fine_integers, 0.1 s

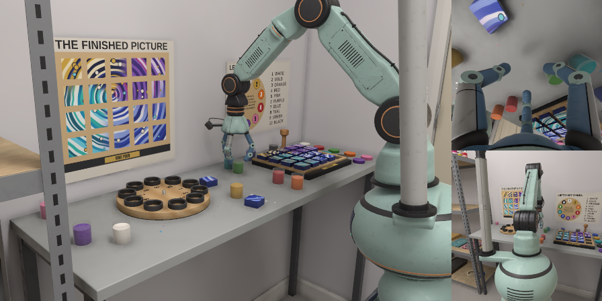R 497 -38 925, -1 0 -100, 14 -99 0, 62, tips 0 -39 146, 34 20 146, -33 19 146. Base. Camera -167 1119 1297, 50 -83 -25, -85 -52 2
49674,-3810,92531,31335,2157,-156,6182,0,-3896,14642,3387,1993,14646,-3319,1944,14616,0,0,0

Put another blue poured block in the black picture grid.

51219,1878,92464,31463,188,-126,6206,0,-3839,14638,3374,1995,14653,-3325,1904,14611,3,4,0
